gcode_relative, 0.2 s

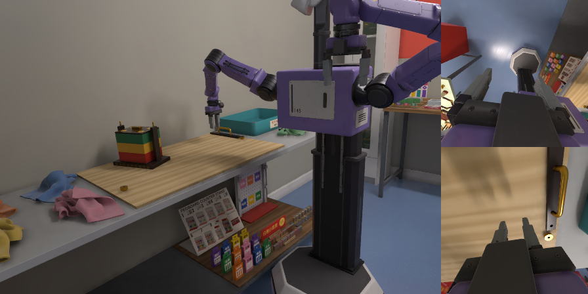R -2 -720 104, 0 0 -100, -100 -2 0, 34. L 350 240 409, 0 0 -100, 0 -100 0, 94. Base. Camera 1244 661 510, -65 -70 -28, -72 69 -8

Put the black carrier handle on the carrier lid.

M100 (base) -52.0 0.0 0.0
